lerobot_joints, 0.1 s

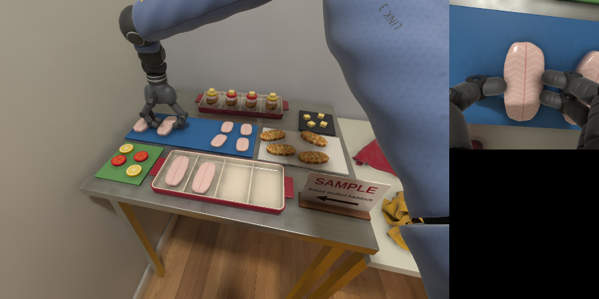R joints 118 -2 -118 81 -64 31 97, 796 189 18, 0 1 -100, 23 97 1, 44, tips 0 -35 158, 15 32 159, -15 32 159. Torso joints 532. Base. Head -2 41. Camera 140 -5 475, 75 -3 -66, -4 -100 0
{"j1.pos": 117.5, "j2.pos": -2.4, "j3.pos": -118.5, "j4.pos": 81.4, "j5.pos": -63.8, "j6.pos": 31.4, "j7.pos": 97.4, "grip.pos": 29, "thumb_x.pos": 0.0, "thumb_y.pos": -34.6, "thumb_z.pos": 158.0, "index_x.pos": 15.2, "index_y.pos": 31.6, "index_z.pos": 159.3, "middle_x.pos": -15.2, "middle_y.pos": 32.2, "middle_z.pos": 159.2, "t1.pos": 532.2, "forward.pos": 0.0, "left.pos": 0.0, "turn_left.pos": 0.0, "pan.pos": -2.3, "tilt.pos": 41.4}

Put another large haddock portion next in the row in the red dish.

{"j1.pos": 117.8, "j2.pos": -2.4, "j3.pos": -118.4, "j4.pos": 81.4, "j5.pos": -64.3, "j6.pos": 31.7, "j7.pos": 97.3, "grip.pos": 19, "thumb_x.pos": 0.0, "thumb_y.pos": -30.6, "thumb_z.pos": 157.0, "index_x.pos": 15.2, "index_y.pos": 26.9, "index_z.pos": 158.3, "middle_x.pos": -15.2, "middle_y.pos": 29.2, "middle_z.pos": 159.2, "t1.pos": 531.9, "forward.pos": 0.0, "left.pos": 0.1, "turn_left.pos": 0.0, "pan.pos": -2.3, "tilt.pos": 41.4}
